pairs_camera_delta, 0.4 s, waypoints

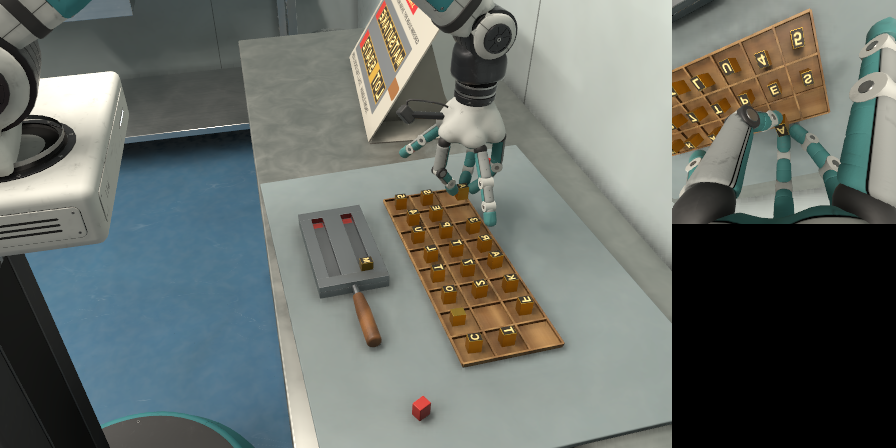R 202 -64 1017, 0 80 60, 87 -29 39, 16, tips 0 -17 147, 111 -36 131, 9 12 146, -10 13 147, -108 -35 133. Base. Camera 656, -4 -79 -61

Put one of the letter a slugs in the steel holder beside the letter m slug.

position x=-68 y=+23 z=-48 rotation rx=+0.0 ry=-0.2 rz=+0.0 grip=-3 thumb thumb_x=+0 thumb_y=+1 thumb_z=-1 index index_x=+0 index_y=+0 index_z=+0 middle middle_x=+0 middle_y=+0 middle_z=+0 ring ring_x=+1 ring_y=-2 ring_z=-1 little little_x=+1 little_y=+0 little_z=+0 | base forward=+0 left=+0 turn_left=+0.0
